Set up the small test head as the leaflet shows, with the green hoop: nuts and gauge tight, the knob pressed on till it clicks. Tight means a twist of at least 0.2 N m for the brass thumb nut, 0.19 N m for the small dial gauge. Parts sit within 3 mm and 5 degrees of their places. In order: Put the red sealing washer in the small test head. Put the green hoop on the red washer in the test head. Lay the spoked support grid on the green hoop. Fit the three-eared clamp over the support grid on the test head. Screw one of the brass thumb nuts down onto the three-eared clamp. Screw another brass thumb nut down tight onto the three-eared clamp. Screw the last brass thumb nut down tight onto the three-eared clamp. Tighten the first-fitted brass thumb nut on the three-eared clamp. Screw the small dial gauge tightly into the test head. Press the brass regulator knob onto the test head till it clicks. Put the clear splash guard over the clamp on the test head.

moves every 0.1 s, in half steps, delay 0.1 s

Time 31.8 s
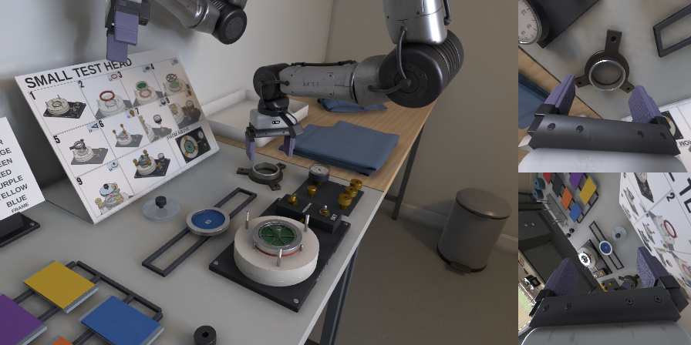C529 R437542432503584446455550574094e478535520 L512604456500600500405500469086e565533399

hold
L494518501500496500500
L490536500500492500500e496500522
L490546500e500498533
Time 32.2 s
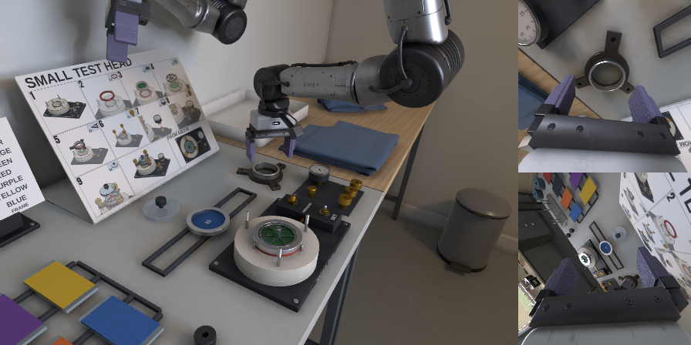C529 R437542432503584446455550574094e478535520 L512605456500600500405500468086e565533399

L499542502500498500500
L501532498
L498520499
L498510499
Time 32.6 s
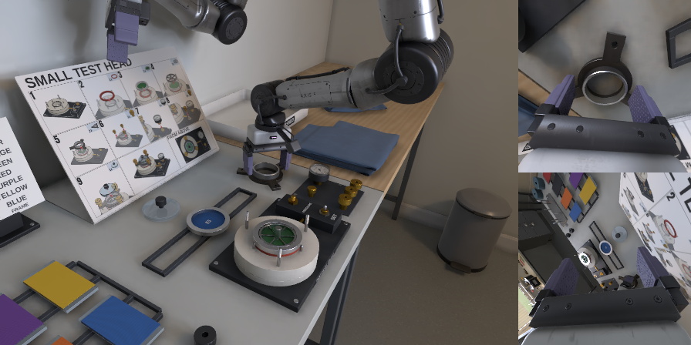C529 R437542432503584446455550574094e478535520 L511614456500600500406500466086e564533404

hold
hold
L500500500500500500469
hold
hold
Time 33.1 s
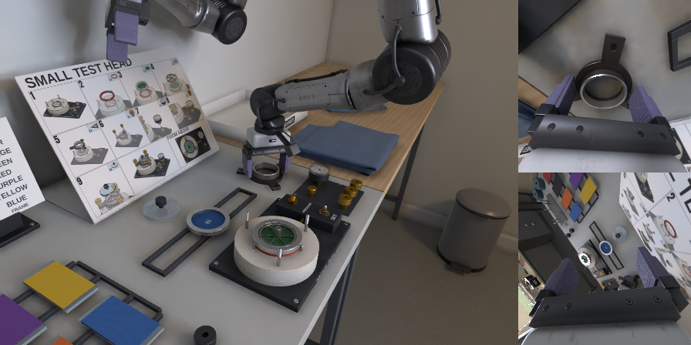C529 R437542432503584446455550574094e477535519 L511615456500600500406500466086e564534404

hold
hold
hold
hold
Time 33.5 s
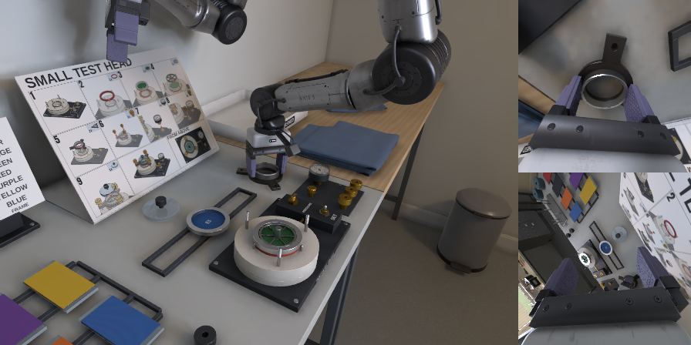C529 R437542432503584446455550574094e478535520 L511615456500600500406500466067e564534404

hold
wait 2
L500474497500512500500
L500446490500528500500
L502424468500554500500e505500431
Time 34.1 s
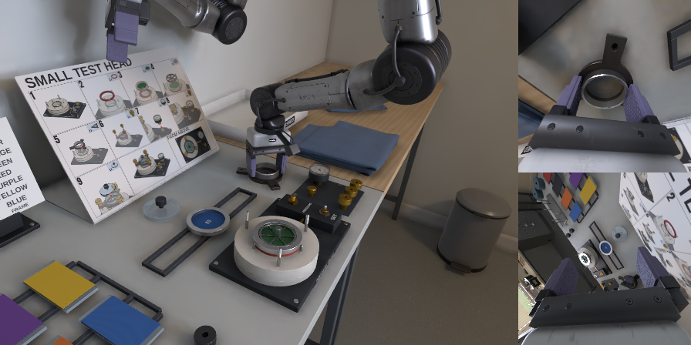C529 R437542432503584446455550574094e478535520 L511614455500600500405500468067e564533403

L504418442500576500500e492502395
L501426417500588500500e480500371
L502442406500588500500e468494364
L502454398500590500500e457484359
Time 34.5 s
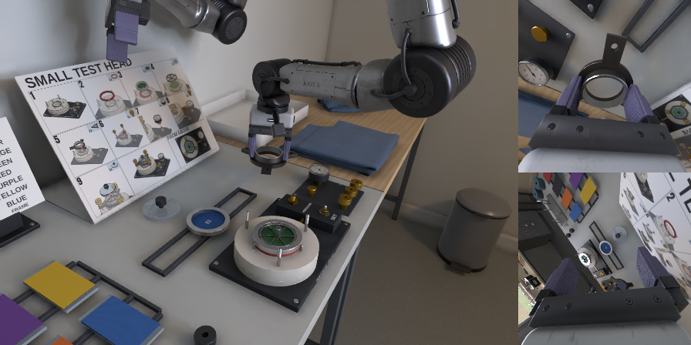C529 R437542432503584446455550574094e478535520 L511598445500600500402500517067e563533384

L503462394500590500500e451472357
L502468393500588500500e448458361
L503474391498588499500e444446366
L503478391500590500500e444434373
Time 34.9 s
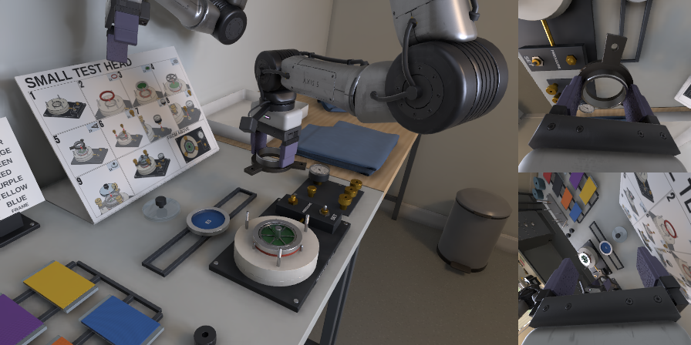C529 R437542432503584446455550574094e477535519 L512589423500600500432500574067e554528354

L504482390500590500500e446424380
L504486390500588500500e450414391
L504490390500588500500
L504496390499588502500
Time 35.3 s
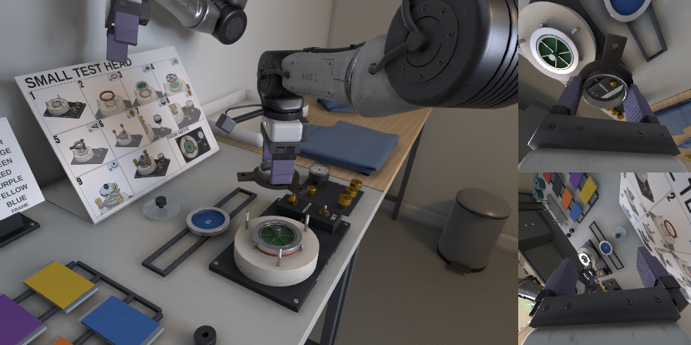C529 R437542432503584446455550574094e478535520 L513586400500600501491499600067e543512329

L504504397499584502500
L502520428498558499500
L501530466498530499500
L500522493
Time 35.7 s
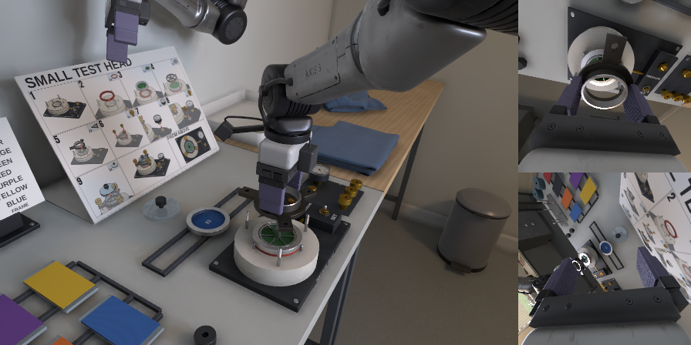C529 R437542432503584446455550574094e478535520 L514587379500600500546500589067e536496315

L501508498
L498498499500500500500
hold
L499500502
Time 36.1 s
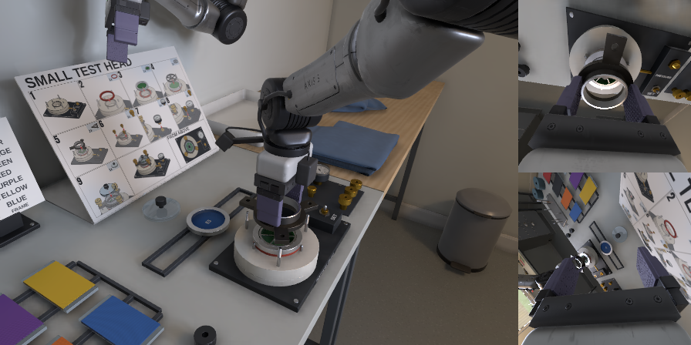C529 R437542432503584446455550574094e478535520 L514590378500600500550500587067e536497316

L500510500
L501520498
L500520500
L500514500
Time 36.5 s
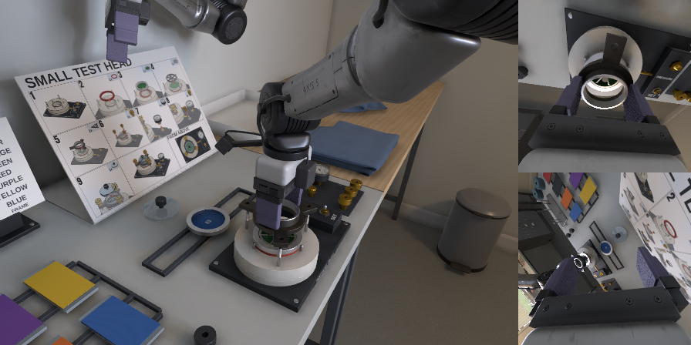C529 R437542432503584446455550574094e478535520 L514593378500600500550500587067e536498316

L500508500
L501506498
L501504498
L500504500
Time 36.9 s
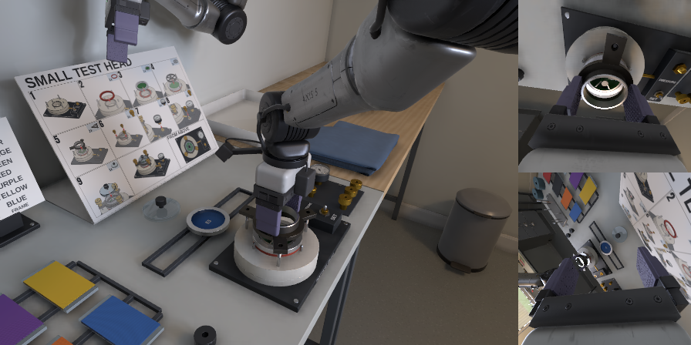C529 R437542432503584446455550574094e478535520 L514595378500600500550500587067e536499317

hold
hold
hold
L498506499
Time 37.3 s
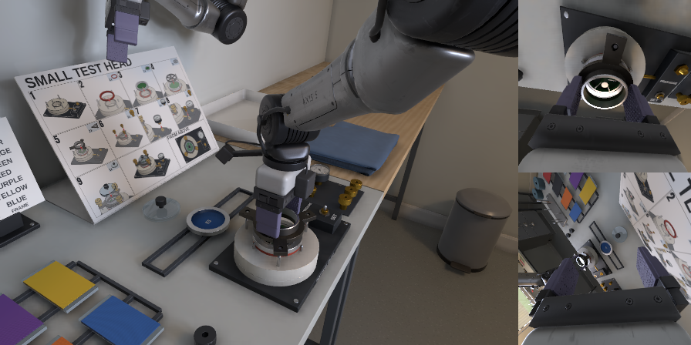C529 R437542432503584446455550574094e478535520 L514596379500600500550500587067e536500318

L498514499
L500514500
L500510500
L501506498
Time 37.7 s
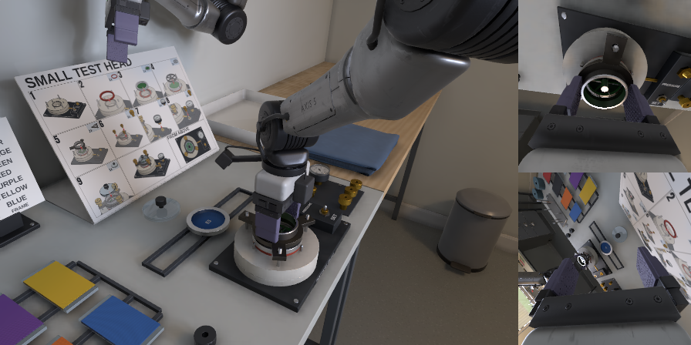C529 R437542432503584446455550574094e478535520 L514599379500600500550500587067e536501319

L501506498500500500510
hold
hold
hold
